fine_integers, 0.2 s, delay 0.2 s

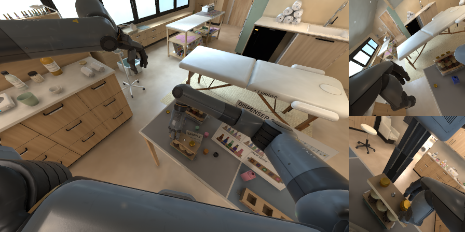R 427 44 1028, 0 0 -100, -97 22 0, 40, tips 17 19 124, 26 75 125, 6 75 125, -13 40 67. L 580 251 1293, 0 0 -100, -97 24 0, 41, tips 17 -18 123, 26 -75 124, 6 -75 124, -13 -40 67. Base. Camera 124 12 1575, 60 10 -79, 17 -99 0
42696,4375,102804,19552,-24546,-24,3960,1651,1876,12370,2608,7489,12467,560,7485,12466,-1310,4022,6673,58007,25127,129301,19292,-24744,-6,4076,1665,-1803,12312,2611,-7509,12445,560,-7549,12415,-1309,-4003,6663,0,0,0

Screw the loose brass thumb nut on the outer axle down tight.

42749,4383,102782,19377,-24771,56,1526,1651,3076,12370,2499,6188,12470,560,6186,12468,-1327,4020,6683,58008,25177,129289,19292,-24740,-1,4064,1654,-1806,12313,2639,-7553,12449,560,-7617,12353,-1316,-3996,6598,0,1,1
